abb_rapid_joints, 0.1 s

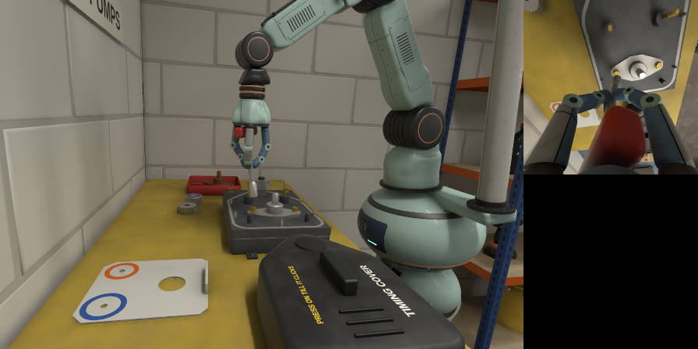R joints -7 16 106 -1 52 -132, 449 57 1041, 0 0 -100, -76 65 0, 5, tips 0 -8 145, 11 6 145, -11 3 145. Torso joints 296. Base. Camera 547 748 1161, -18 -96 -21, -98 17 5
MoveAbsJ [-7.2,15.7,106.0,-1.0,52.0,-131.9], vmax, fine, tool0;
g_MoveTo 5.2;
Set_thumb [0.0,-8.4,145.0];
Set_index [10.6,6.2,144.6];
Set_middle [-10.5,3.5,144.6];
Set_torso [295.6];
Set_base [0.0,0.0,0.0];

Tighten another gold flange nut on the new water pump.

MoveAbsJ [-7.1,17.1,107.0,-1.0,49.5,-131.5], vmax, fine, tool0;
g_MoveTo 6.3;
Set_thumb [2.0,-2.2,141.7];
Set_index [-16.2,-3.0,125.7];
Set_middle [14.5,2.4,131.4];
